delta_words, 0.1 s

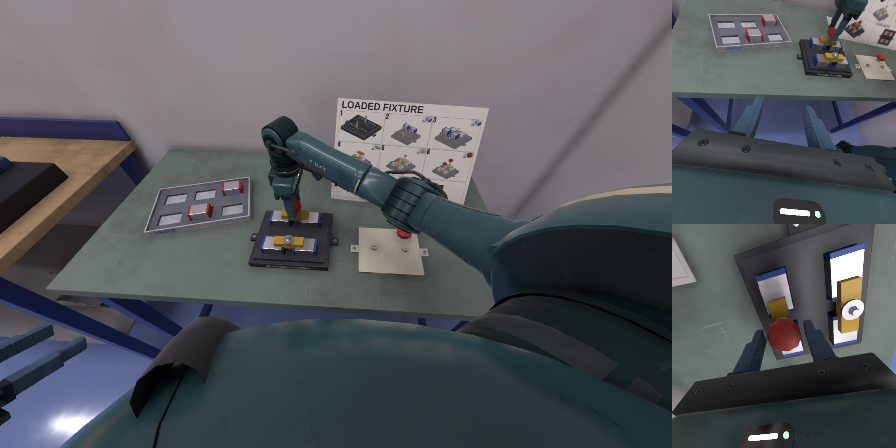R -116 476 468, 0 100 0, -10 0 -99, 53. L -395 369 96, 23 56 80, 96 0 -28, 54. Base. Head -26 50. Camera 570, 0 76 65, 100 0 0

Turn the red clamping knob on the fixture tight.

R left 1 up 1 ccw 26 L right 0 B500500500 E500500
